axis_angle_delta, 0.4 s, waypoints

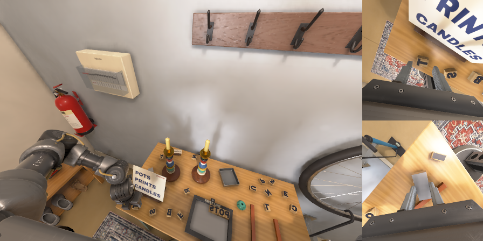R 237 -473 49, 0 0 -100, -76 65 0, 33. L 290 302 55, 0 0 -100, 15 -99 0, 52. Base. Camera 132 15 822, 75 15 -65, 19 -98 0

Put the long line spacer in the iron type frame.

right position: 4.4 14.3 1.7; rotation: 0.00 -0.01 1.00 10.7; gripper: 2.3
left position: 0.1 0.1 0.0; rotation: -0.83 0.55 -0.01 0.1
base: 0.0 0.0 0.0
